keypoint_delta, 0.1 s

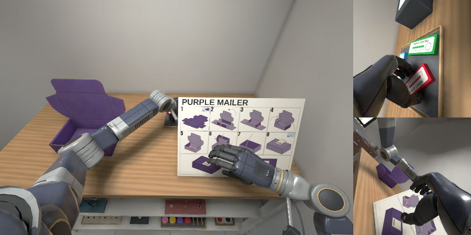R 128 432 233, -56 66 50, -68 -71 17, 60, tips 15 10 124, 21 85 126, 4 85 125, -12 86 121, -27 87 109. L 0 553 585, -18 93 33, -81 5 -58, 51, tips 15 -15 124, 21 -80 125, 4 -81 126, -12 -81 122, -28 -82 109. Base. Head 12 44. Camera 575, 0 70 72, 100 0 0

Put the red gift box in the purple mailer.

R500500500497497500503503498t500500500i500500500m500500500r500500500l500500500 L500505500t500501501i500500500m500501499r500501500l500500500
